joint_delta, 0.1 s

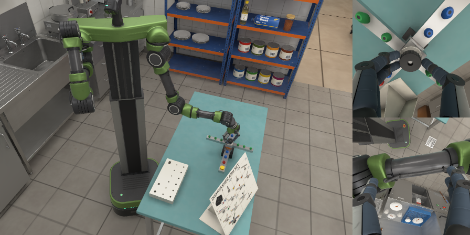R joints -4 81 128 -3 111 2, 253 -201 1658, 0 0 -100, 100 0 0, 126, tips 0 -75 146, 12 74 147, -12 74 147. L joints 62 13 82 -24 -63 -140, 296 700 996, 1 -2 -100, -12 99 -2, 40, tips 0 28 146, 12 -29 146, -12 -28 146. Torso joints 844. Base. Camera 1565 55 2451, -72 14 -68, 16 99 3

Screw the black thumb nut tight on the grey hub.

L468554425354315858503t500502500m500499500 B500500500
